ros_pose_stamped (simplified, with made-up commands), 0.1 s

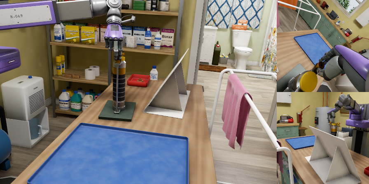R 630 162 285, 0 1 -100, 31 -95 -1, 19, tips 16 30 122, 24 63 123, 6 64 123, -8 28 64, -17 31 57. Base. Camera 908 -838 503, -17 92 -34, 98 19 5
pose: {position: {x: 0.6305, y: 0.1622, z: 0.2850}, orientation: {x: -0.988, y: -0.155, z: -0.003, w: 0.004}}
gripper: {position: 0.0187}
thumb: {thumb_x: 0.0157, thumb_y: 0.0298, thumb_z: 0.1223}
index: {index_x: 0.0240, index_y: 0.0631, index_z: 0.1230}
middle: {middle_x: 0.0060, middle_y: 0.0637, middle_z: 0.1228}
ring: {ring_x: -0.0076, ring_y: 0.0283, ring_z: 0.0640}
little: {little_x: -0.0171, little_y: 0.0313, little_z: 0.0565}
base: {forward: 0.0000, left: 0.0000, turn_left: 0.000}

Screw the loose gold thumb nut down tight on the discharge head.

pose: {position: {x: 0.6309, y: 0.1621, z: 0.2849}, orientation: {x: -1.000, y: 0.027, z: 0.000, w: 0.000}}
gripper: {position: 0.0036}
thumb: {thumb_x: 0.0174, thumb_y: 0.0458, thumb_z: 0.1169}
index: {index_x: 0.0222, index_y: 0.0535, index_z: 0.1209}
middle: {middle_x: 0.0056, middle_y: 0.0559, middle_z: 0.1199}
ring: {ring_x: -0.0077, ring_y: 0.0284, ring_z: 0.0636}
little: {little_x: -0.0163, little_y: 0.0313, little_z: 0.0576}
